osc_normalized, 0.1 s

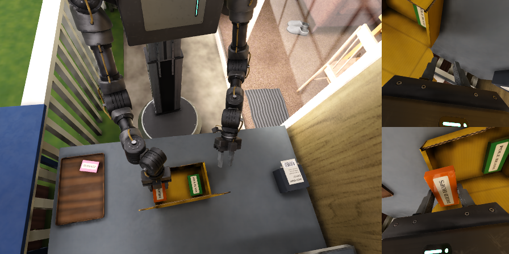R 617 -193 119, 31 -4 -95, 10 99 -1, 54. L 602 110 143, 73 -24 -65, 6 96 -28, 40. Base. Camera 742 -162 1023, -36 18 -91, 28 96 8

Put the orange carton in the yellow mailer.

[0.019, 0.154, -0.016, 0.000, 0.000, 0.000, 0.06, 0.000, 0.000, 0.000, 0.000, 0.000, 0.000, 0.27, 0.000, 0.000, 0.000]
